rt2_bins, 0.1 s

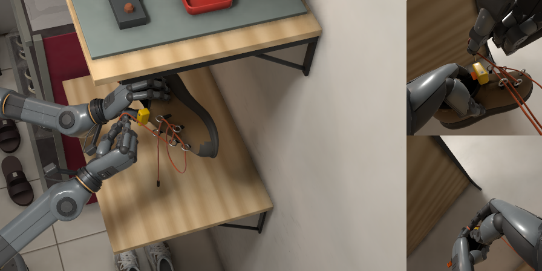R 551 -105 338, 52 83 21, 73 -56 40, 0, tips 12 39 122, 24 52 124, 6 45 64, -14 43 57. L 654 -58 306, 95 -27 -18, -19 -1 -98, 58, tips 17 -9 124, 27 -81 125, 6 -86 125, -16 -88 121. Camera 324 -1005 1558, 25 53 -81, 93 -36 5

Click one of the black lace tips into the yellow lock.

0 128 128 128 128 128 128 255 128 128 128 128 128 128 128 128 128 128 128 128 128 128 128 128 128 128 142 128 128 128 128 128 128 128 128 128 128 128 128
